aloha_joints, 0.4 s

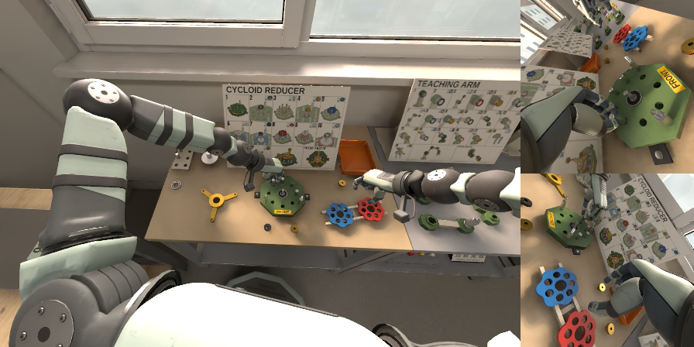R joints 146 38 2 122 -3 -4 -71, 452 -226 121, 0 0 -100, 71 71 1, 26, tips 13 12 105, 12 66 105, 5 36 62, -9 34 56. L joints 111 28 42 108 10 3 -75, 483 47 56, 2 -4 -100, -50 87 -5, 4, tips 13 -30 104, 20 -46 105, 5 -45 105, -8 -35 47. Torso joints 647. Base. Head 12 56. Camera 124 15 637, 54 12 -83, 21 -98 0
[1.938, 0.490, 0.731, 1.879, 0.182, 0.060, -1.303, 0.04, 0.013, -0.030, 0.104, 0.020, -0.046, 0.105, 0.005, -0.045, 0.105, -0.008, -0.035, 0.047, 2.548, 0.665, 0.027, 2.131, -0.060, -0.077, -1.234, 0.33, 0.013, 0.012, 0.105, 0.012, 0.066, 0.105, 0.005, 0.036, 0.062, -0.009, 0.034, 0.056, 0.647, 0.000, 0.000, 0.000, 0.213, 0.981]

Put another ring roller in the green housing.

[1.924, 0.491, 0.726, 1.875, 0.166, 0.071, -1.319, 0.00, 0.014, -0.040, 0.101, 0.019, -0.040, 0.103, 0.005, -0.041, 0.103, -0.008, -0.035, 0.047, 2.548, 0.665, 0.027, 2.131, -0.060, -0.076, -1.234, 0.33, 0.013, 0.011, 0.105, 0.012, 0.066, 0.105, 0.005, 0.036, 0.062, -0.009, 0.034, 0.056, 0.647, 0.000, 0.000, 0.000, 0.212, 0.981]
